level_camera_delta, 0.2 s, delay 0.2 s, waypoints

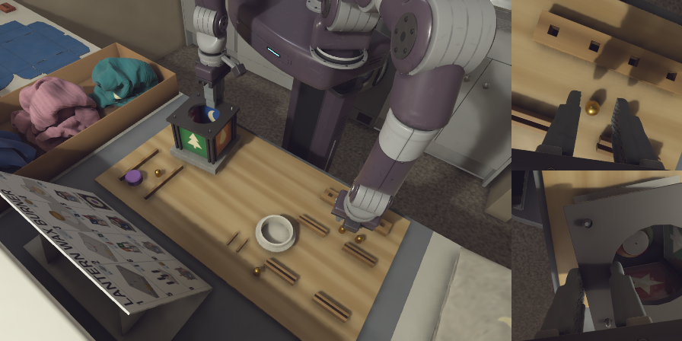R -83 565 710, 0 100 -1, -46 -1 -89, 29. L 265 657 390, 15 94 32, 90 0 -44, 34. Base. Camera 720, 4 78 63, 100 -6 0

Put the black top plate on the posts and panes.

R499498500500499500488 L500500500 B500500500
